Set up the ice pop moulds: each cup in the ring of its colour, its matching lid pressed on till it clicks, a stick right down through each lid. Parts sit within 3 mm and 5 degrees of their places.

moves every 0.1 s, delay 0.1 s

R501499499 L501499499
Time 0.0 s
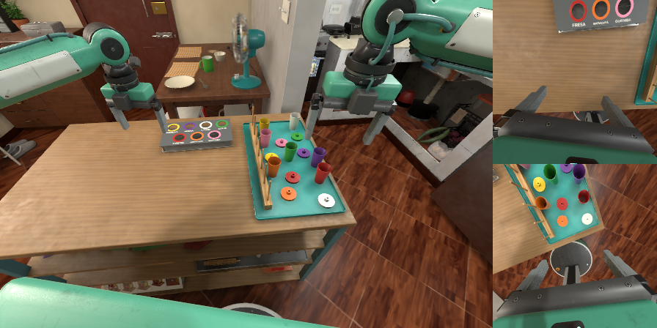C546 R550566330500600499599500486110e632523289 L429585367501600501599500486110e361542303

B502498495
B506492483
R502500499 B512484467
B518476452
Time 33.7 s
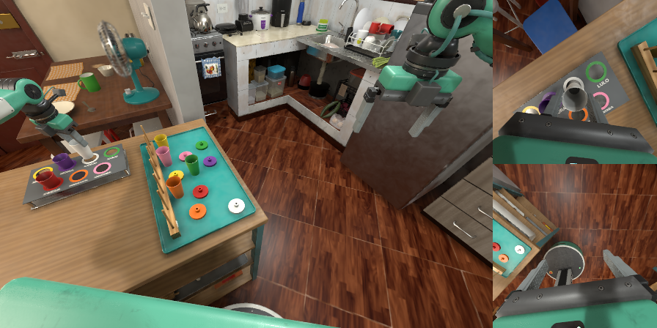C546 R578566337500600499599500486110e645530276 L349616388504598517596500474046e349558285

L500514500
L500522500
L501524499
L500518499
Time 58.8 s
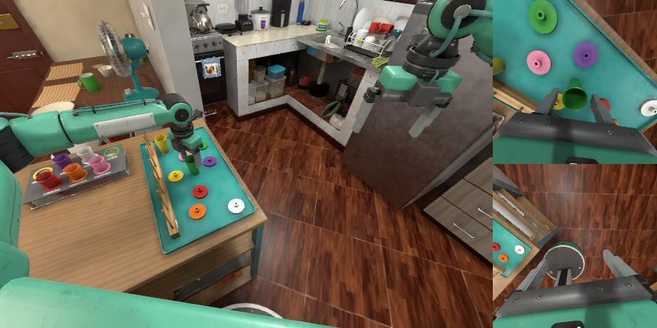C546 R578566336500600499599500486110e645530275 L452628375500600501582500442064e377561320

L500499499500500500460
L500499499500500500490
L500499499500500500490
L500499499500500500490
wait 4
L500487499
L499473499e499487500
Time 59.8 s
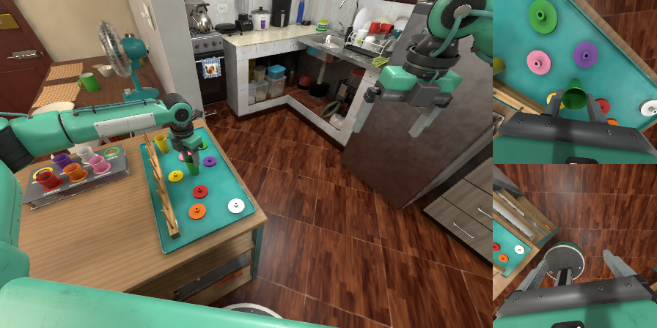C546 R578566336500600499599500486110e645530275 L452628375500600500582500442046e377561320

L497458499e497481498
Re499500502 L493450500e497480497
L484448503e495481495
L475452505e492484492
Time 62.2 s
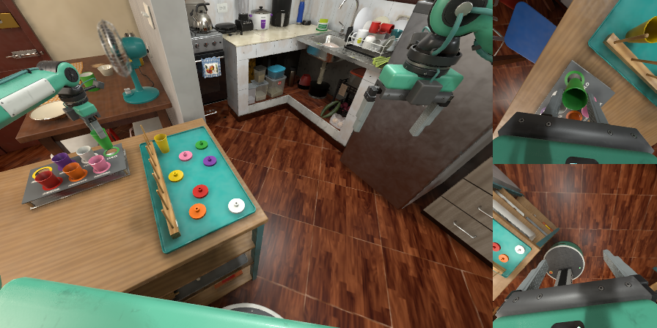C546 R578565336500600499599500486110e645530275 L365614396500600500581500442046e360556302

hold
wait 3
L502498499
L503498499
hold
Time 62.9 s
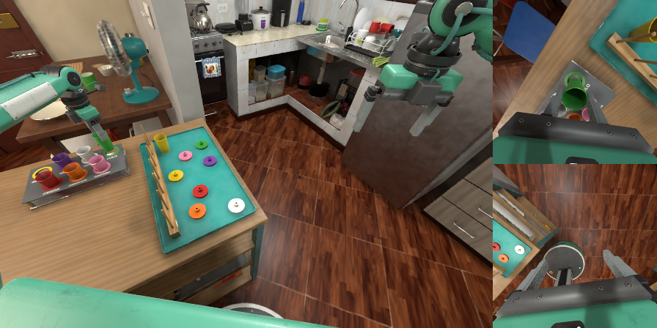C546 R578565336500600499599500486110e645530275 L365615396500600500582500442046e360557302

hold
hold
L500505499
L499513500
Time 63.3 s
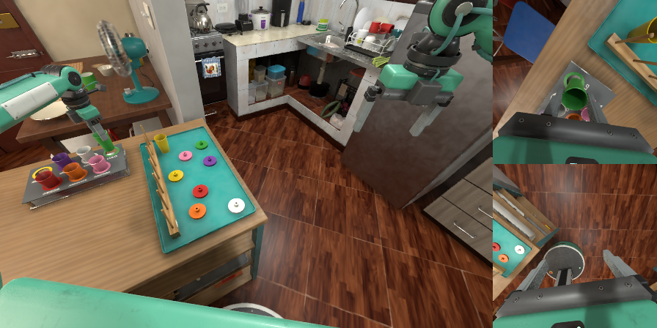C546 R578565336500600499599500486110e645530275 L366615396500600500582500442046e360557302

L499521500e504505506
L500524500e504506505
L501521499e503506503
L501514498501500500516
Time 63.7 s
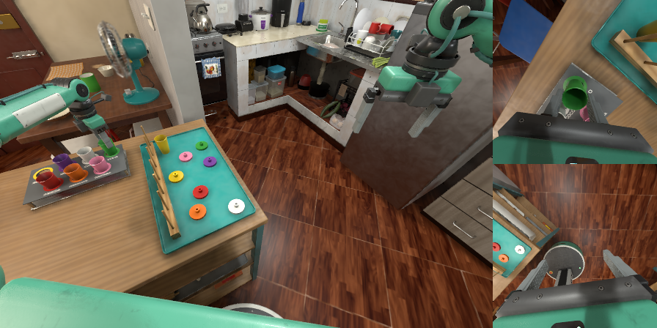C546 R578566336500600499599500486110e645530275 L365626397500600500581500442046e361560303

L500506498
L500501499500500500500
hold
hold
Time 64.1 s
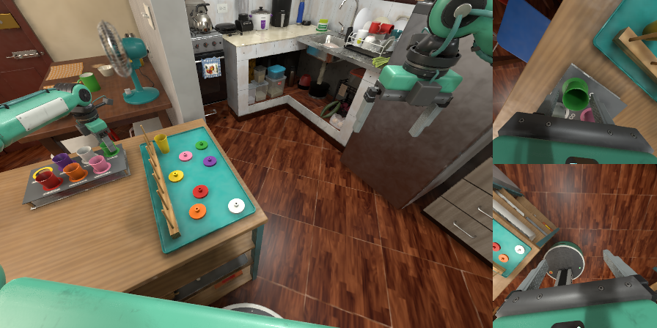C546 R578566336500600499599500486110e645530275 L365628397500600500581500442062e361561304

hold
L501487499
L502475499
L509463500500502500500
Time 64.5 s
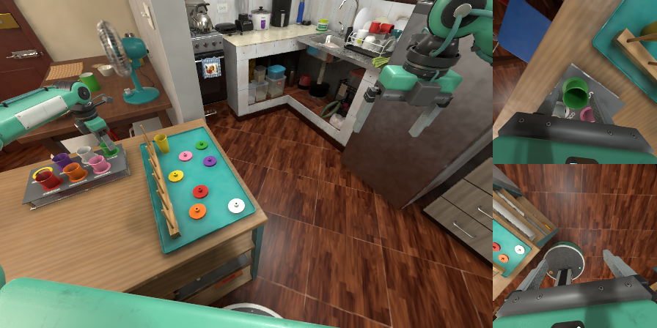C546 R578566336500600499599500486110e645530275 L366623397500600500581500442062e360559303

L517458502500503500500
L530460505500506500500
L540468507500508500503e512486514
L546476508500509500500
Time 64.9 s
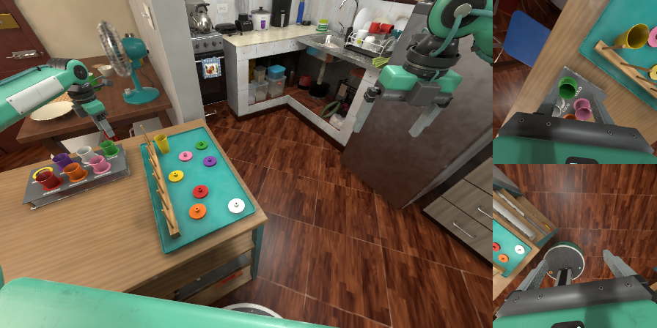C546 R578566336500600499599500486110e645530276 L377608399500600500576500436065e363554306

L549481509500510500500
L551486509500510500500
L551491509500510500500
L549501509500510500500
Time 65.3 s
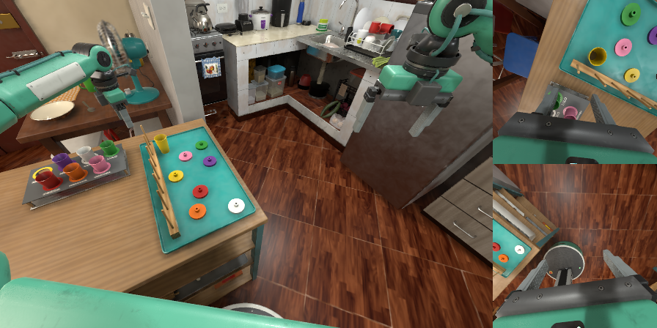C546 R578566336500600499599500486110e645530275 L397602403500600500567500425065e369552313

L547512509500510500500e523502521
L537528507500508500500
L525538504500505500500
L513537501
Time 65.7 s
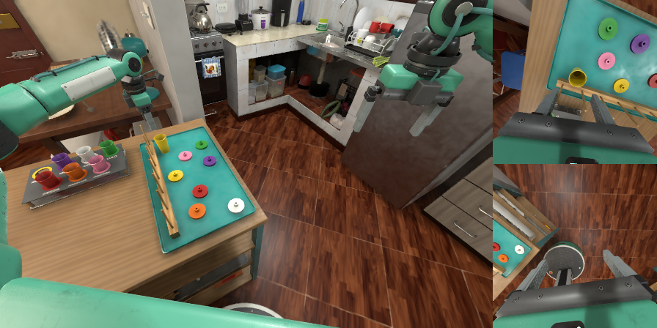C546 R578565336500600499599500486110e645530275 L412610406500600500558500418065e375553319

L505527500
L501514499
hold
hold
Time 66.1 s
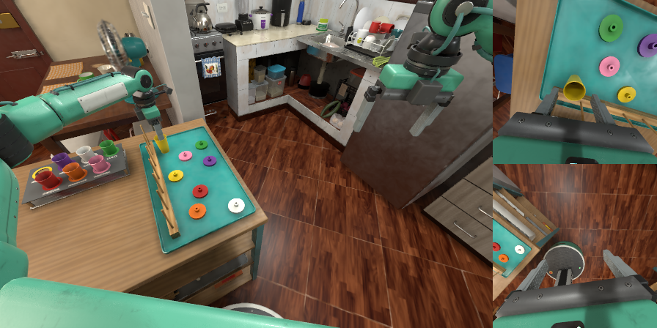C546 R578565336500600499599500486110e645530275 L415620406500600500557500418065e377558320

hold
hold
hold
L500499499
L499499499
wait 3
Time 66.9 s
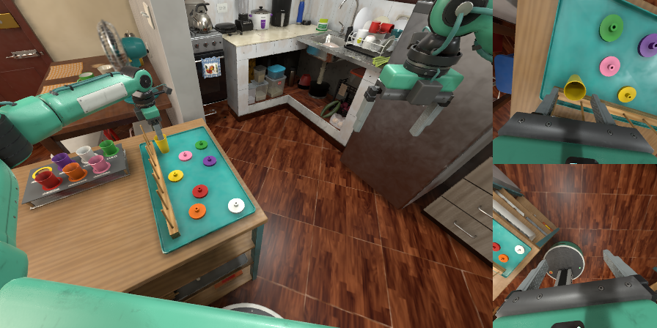C546 R578565336500600499599500486110e645530275 L414620406500600500557500418065e377558320

L501506499
L500513499500501500500
L500517499
L500516499
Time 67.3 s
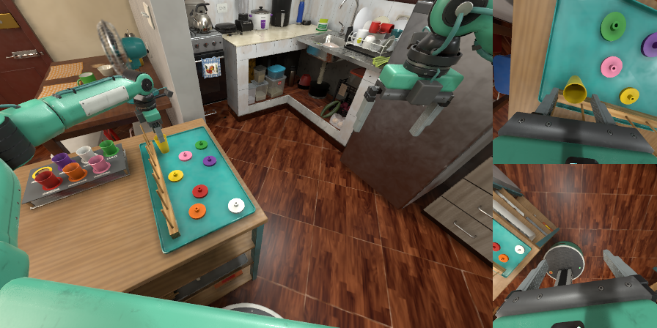C546 R578565336500600499599500486110e645530275 L414625406500600500556500417065e377560320

L500509499
L500502499
hold
L501499499501500500460
L500499499501500500460
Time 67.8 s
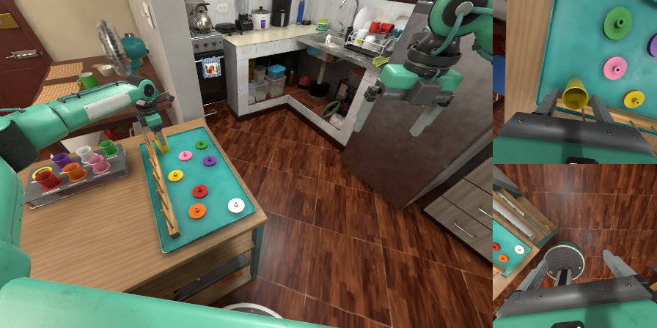C546 R578565336500600499599500486110e645530275 L414627406500600500556500417065e378562320

L500498499500500500460
L500498499500500500490
L501499499500500500490
L500499499500500500490
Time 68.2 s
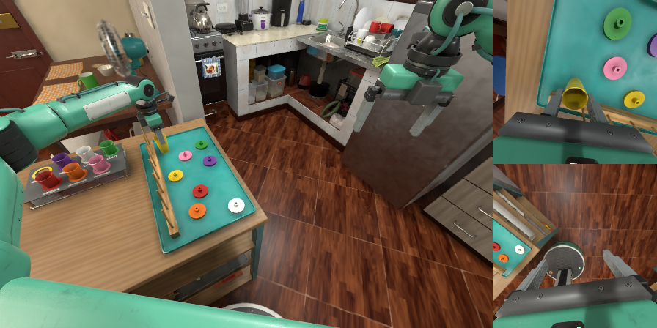C546 R578565336500600499599500486110e645530275 L414628406500600500556500417047e377562320

hold
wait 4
L501487498e502492502
L501473498
L500458499
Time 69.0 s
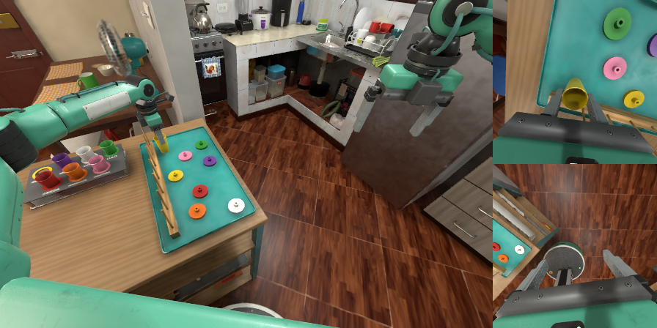C546 R578566336500600499599500486110e645530275 L415625406500600500556500417047e377559320

L500450499
L499443498
L496444496e501477499
L486449493
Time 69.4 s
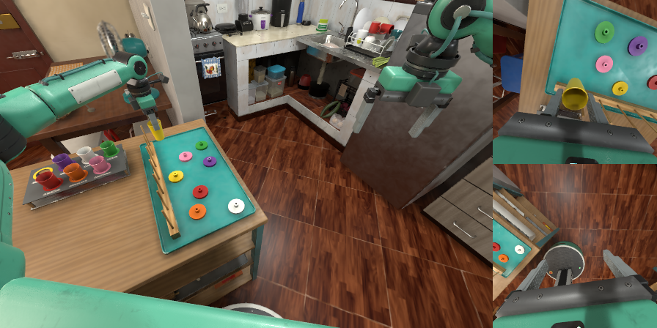C546 R578566336500600499599500486110e645530275 L414607406500600501556500417047e377554320

L475455489
L462467484
L454480481
L450493479
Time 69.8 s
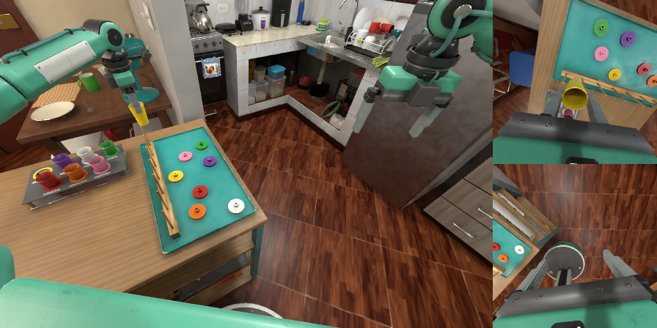C546 R578566336500600499599500486110e645530275 L402587401500600501556501417047e369547312

L449501478e477503475
L449505478e479501476
L449506479
L450506479
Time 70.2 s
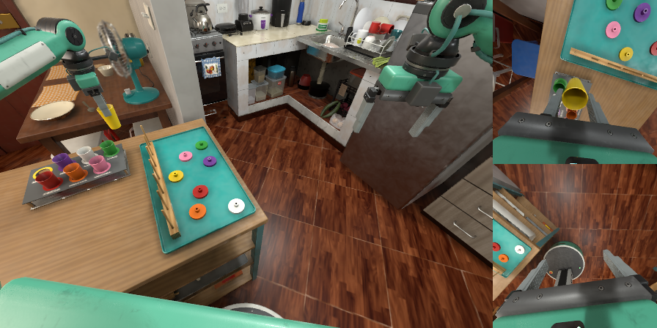C546 R578565336500600499599500486110e645530275 L380588393500600500556500417047e359548301

L450507479
L449507478
L450507478
L451506479500500500500
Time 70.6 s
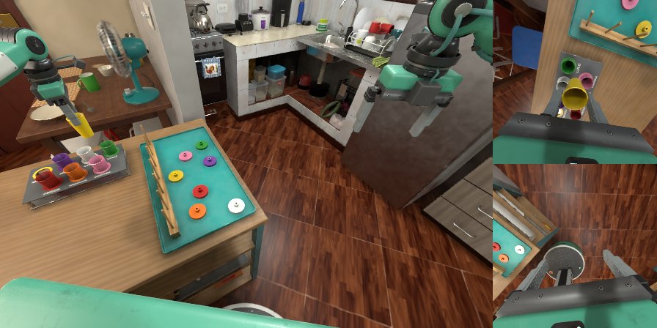C546 R578565336500600499599500486110e645530275 L358591385500600500556500417047e352551290

L451506479
L450507479e493500485
L450508478
L452510479
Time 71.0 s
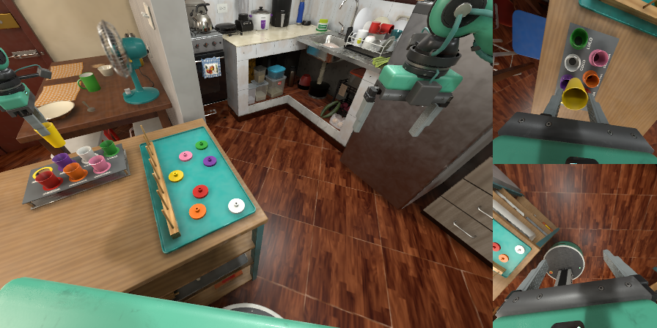C546 R578565337500600499599500486110e645530276 L339594377500600500556500417047e349551285

L454517480
L462530484
L472539488
L485537493
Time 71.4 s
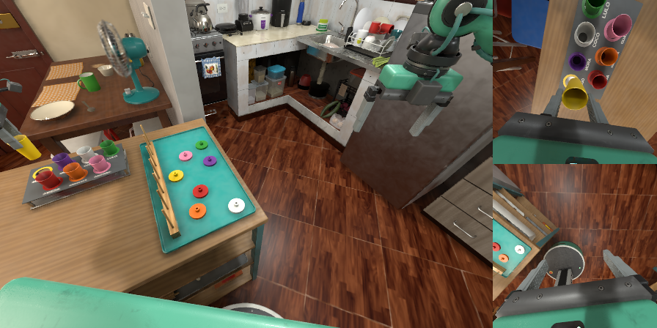C546 R578565337500600499599500486110e645530276 L318605370500600500556500417047e347555280

L494528496
L499515498
hold
hold
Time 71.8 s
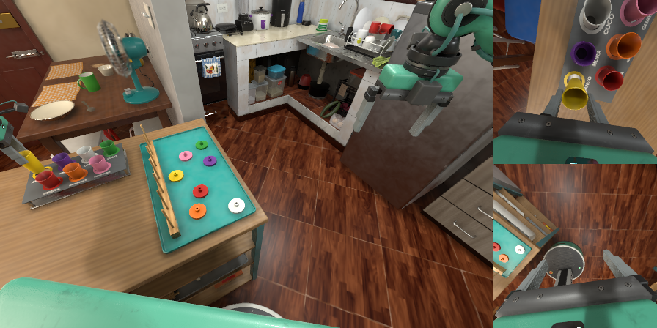C546 R578565337500600499599500486110e645530276 L315616368500600500556500417047e347557280

hold
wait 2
L502498500
hold
hold
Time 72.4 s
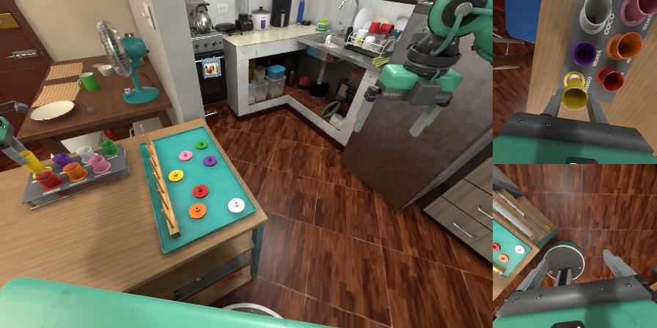C546 R578565337500600499599500486110e645530276 L316616369500600500556500417047e347557280

hold
L501504499
L500510499
L500519500
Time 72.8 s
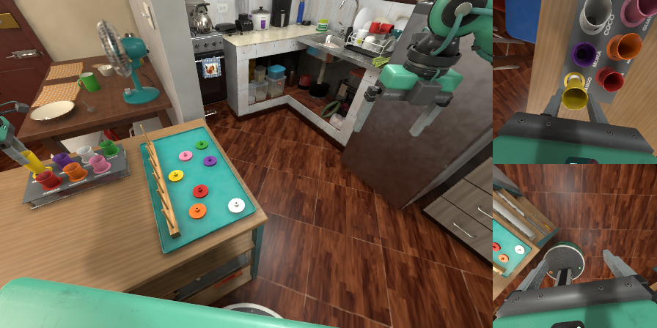C546 R578565337500600499599500486110e645530276 L316617369500600500556500417047e347557280

L500524500
L501521499
L501514499501500500515
L501506498
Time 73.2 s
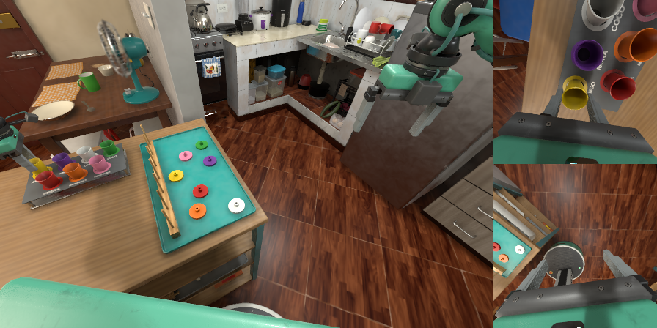C546 R578565337500600499599500486110e645530275 L315626369500600500556500417047e348559281

hold
hold
hold
hold
L501486499e500494502
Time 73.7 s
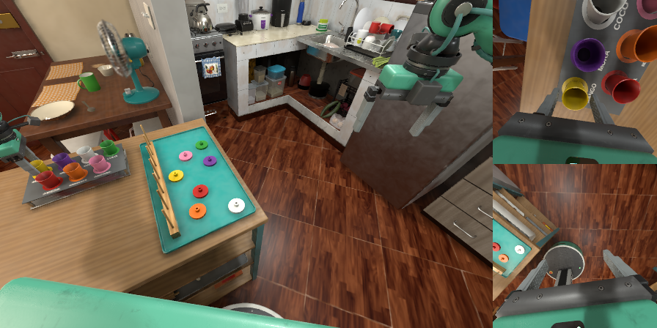C546 R578565337500600499599500486110e645530276 L315628369500600501556501417062e347560281

L503474499
L514464498500499500500
L528462495499498500497
L541467494500497500500
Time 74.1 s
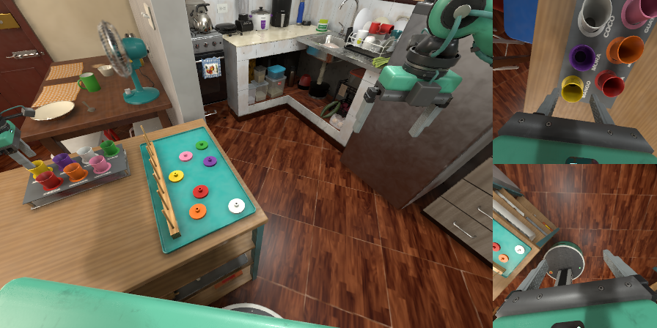C546 R578566337500600499599500486110e646530276 L321615368500600500558501418059e346557277

L549476493500497500497
L553485493499496500500
L555489493499496499500
L556492493500496499500
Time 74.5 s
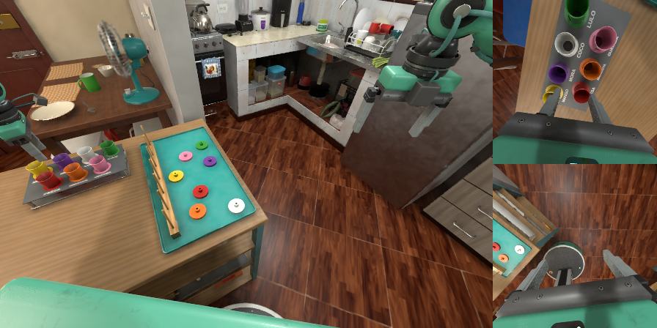C546 R578566337500600499599500486110e645530276 L339608366499600500561501421056e344556272

L556494493500496499496
L557496493500496500500
L557496493499497500497
Re499499501 L557496493499497499500e503496510
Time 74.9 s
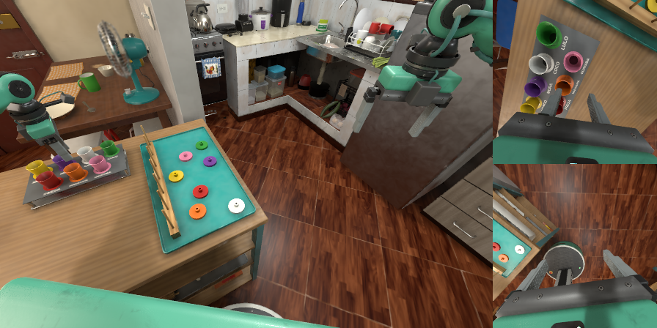C546 R578566337500600499599500486110e645530276 L363606363499600501566501425049e344556271

L557497493500496499500e504495513
L557496493500496499500
L557497493500496500495
L556497493500496500500
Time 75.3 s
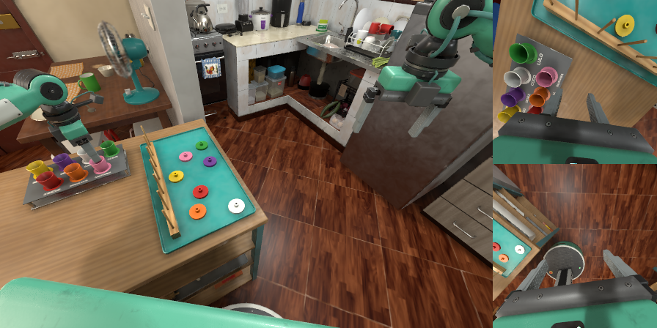C546 R578566337500600499599500486110e645530276 L389605360499600501570501429044e346555277

L557496493500496499500
L556496494500497499500e513495528
L556496493500497500495e514493529
L556496493500496500500
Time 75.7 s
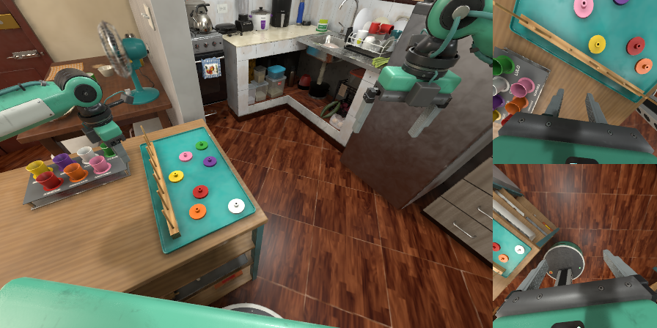C546 R578566337500600499599500486110e645530276 L410604357500600501574501432039e349554284

L556496493500496499500
L555497493500496499500
L556500493500497500496
L555506494500497500500e528495537
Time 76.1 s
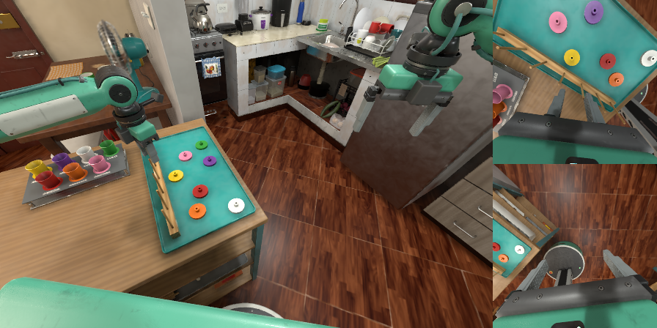C546 R578565337500600499599500486110e645530276 L433602354500600501578501437035e356552298

L552513494500496500500
L547524494500497499500
L539535494500498499500
L528544496500498499500
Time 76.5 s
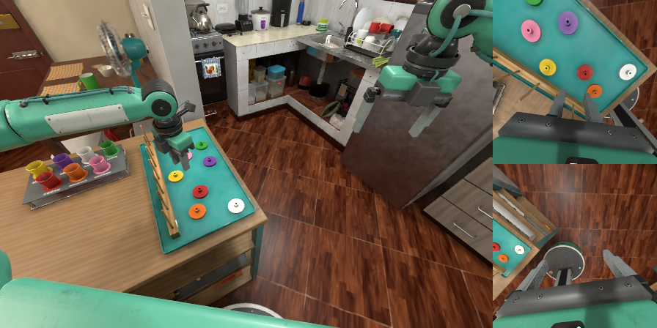C546 R578566337500600499599500486110e645530275 L456613352500600500581500441035e370554315

L519548498500498500497
L509542499
L503531499501500500500e505512504
L500516499e501504501
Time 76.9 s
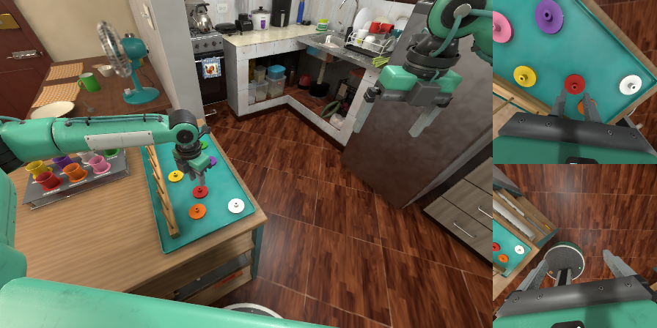C546 R578566336500600499599500486110e645530275 L462630351500600500582500442032e375561319

L500505499
hold
L500499499
hold
hold
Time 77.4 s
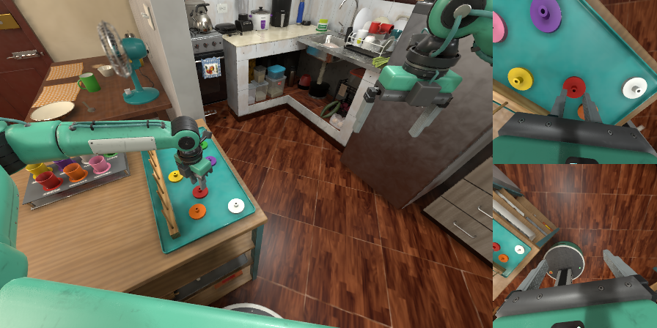C546 R578566336500600499599500486110e645530275 L462632351500600500581500442032e375561319

hold
hold
L499500499
L498500499
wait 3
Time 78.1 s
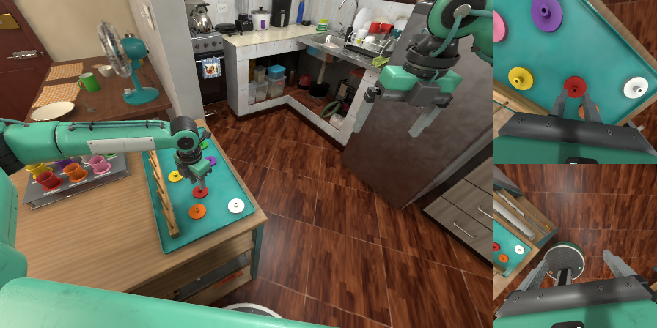C546 R578566336500600499599500486110e645530275 L461632351500600500581500442032e375561319

L500508499
L500516499
L500521499
L499519499
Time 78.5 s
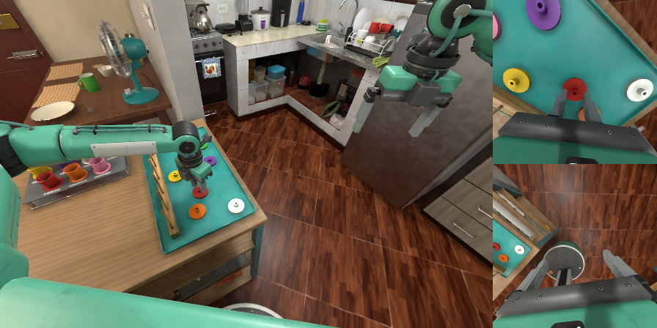C546 R578566336500600499599500486110e645530275 L461638351500600500581500442032e376564319

L499512498
L500503499
hold
L500501499500500500469
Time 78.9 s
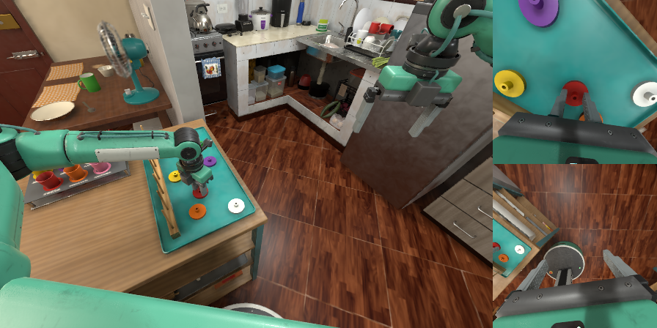C546 R578566337500600499599500486110e645530276 L461641351500600500581500442031e376566319

hold
hold
hold
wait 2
L499489499
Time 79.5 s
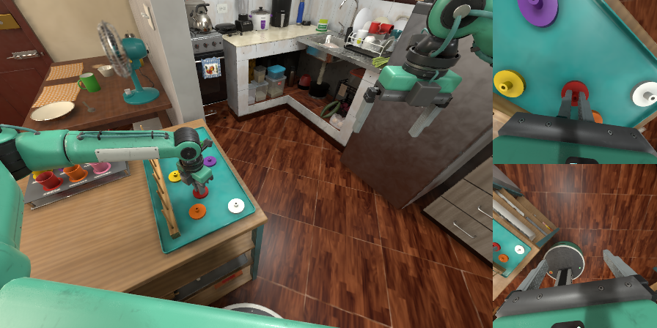C546 R578566337500600499599500486110e645530276 L461641351500600500581500442013e376566319

L499475499
L499458500
L496449499e494476497
L488445499
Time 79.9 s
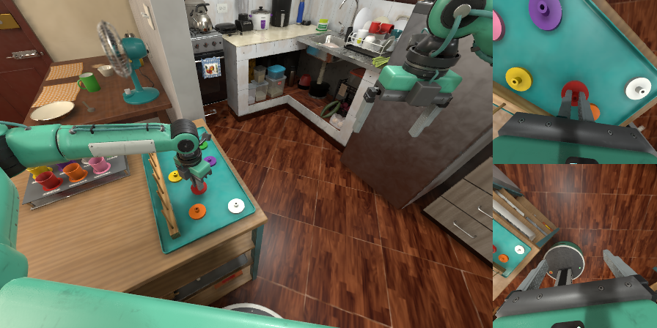C546 R578566336500600499599500486110e645530275 L461631351500600501581500442013e374562318

L480449499
L469455500
L460463500
L453472499
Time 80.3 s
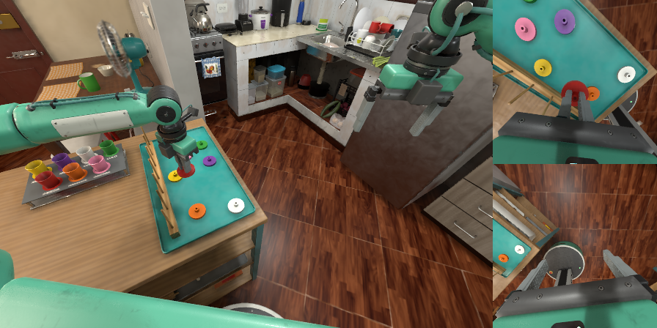C546 R578565336500600499599500486110e645530275 L451608351500600501581500442013e365552309

L449479500e473495466
L446487500e474498464
L445492500500500500500e476500463
L445497500
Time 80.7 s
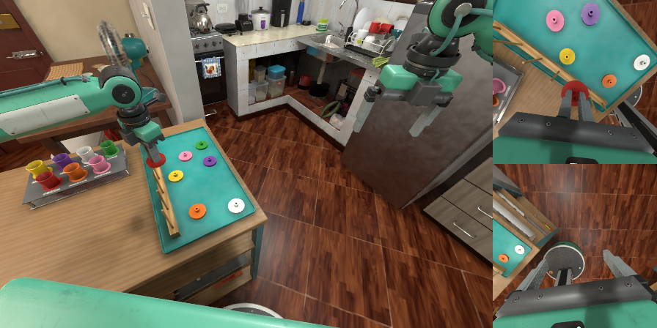C546 R578566337500600499599500486110e645530275 L429601352500600501581500442013e353551293

L445499500
L445501500
L444501501
L445501500
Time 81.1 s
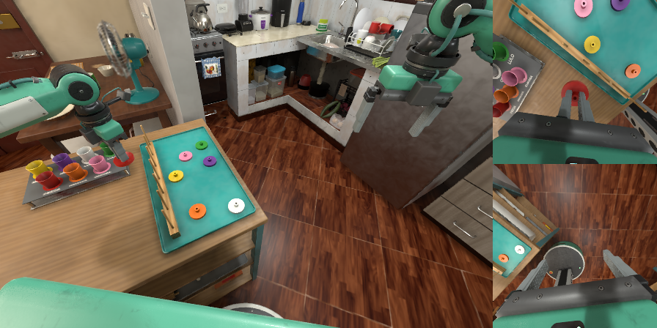C546 R578566337500600499599500486110e645530276 L405601353501600501581500442013e346554278

L445501500499500500500
L445501500
L445501500
L445501500
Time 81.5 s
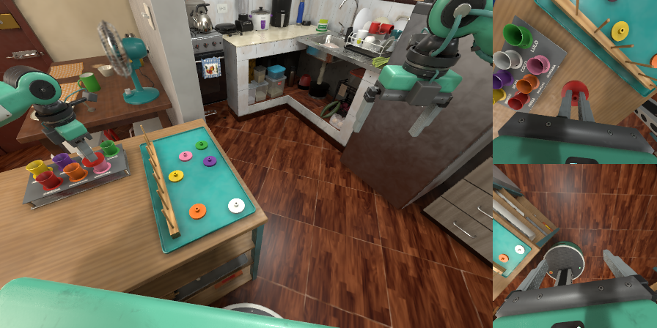C546 R578566337500600499599500486110e645530276 L382601354501600500581499442013e343556268

L445500500
L446500500
L446501500
L446504501
